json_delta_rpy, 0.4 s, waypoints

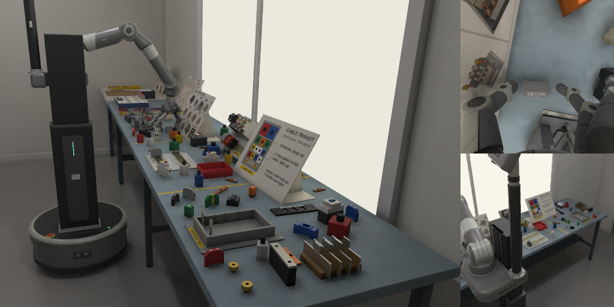R -80 -579 34, -2 7 -100, -26 96 7, 76, tips 0 -51 176, 30 124 157, 0 49 178, -30 124 157. Base. Camera -2484 -32 608, 89 -36 -29, -37 -93 3

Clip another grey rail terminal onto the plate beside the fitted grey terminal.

{"arm": {"position": {"x": 0.9, "y": -0.8, "z": -0.5}, "rotation": {"roll": -0.3, "pitch": 0.0, "yaw": 0.0}, "grip": 0.48, "thumb": {"thumb_x": 0.0, "thumb_y": 3.8, "thumb_z": 0.0}, "index": {"index_x": 0.0, "index_y": -0.2, "index_z": 0.1}, "middle": {"middle_x": 0.0, "middle_y": -3.8, "middle_z": 0.0}, "ring": {"ring_x": 0.0, "ring_y": -0.1, "ring_z": 0.1}}, "base": {"forward": 0.1, "left": 0.0, "turn_left": 0.0}}
